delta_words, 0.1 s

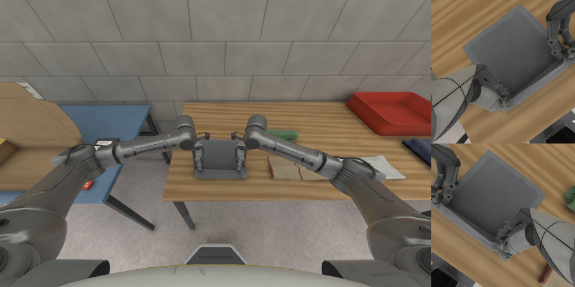R 111 597 368, -9 77 -63, -11 62 77, 0, tips 17 43 135, 27 58 136, 6 61 134, -11 50 130. L -74 598 368, 8 77 -63, -12 -62 -77, 0, tips 17 -42 135, 26 -56 136, 6 -58 134, -11 -49 129. Base. Head 0 49. Camera 643, 0 75 66, 100 0 0

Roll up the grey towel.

R right 1 down 6 away 8 tipnear 4 ccw 1 close 1t505536481i493480490m500491496r500500500 L left 1 down 6 away 8 tipnear 4t505463482i493522489m499508495r500500500 B500500500
